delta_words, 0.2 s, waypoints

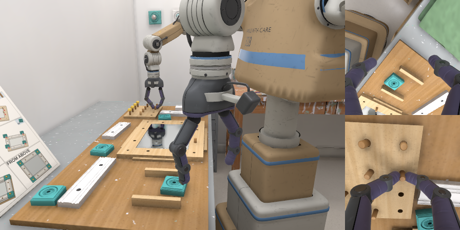R -96 329 1182, 0 100 0, 99 0 -13, 5, tips 0 -11 145, 0 10 146. L 53 203 356, 0 100 0, -84 0 -54, 80, tips 0 48 146, 0 -48 146. Base. Camera 374, -1 30 95, 100 3 0

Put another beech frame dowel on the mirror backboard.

R near 1 tipaway 0 close 5t500510496i500486493 L near 1 cw 1 open 1t500500500i500501500 B500500500
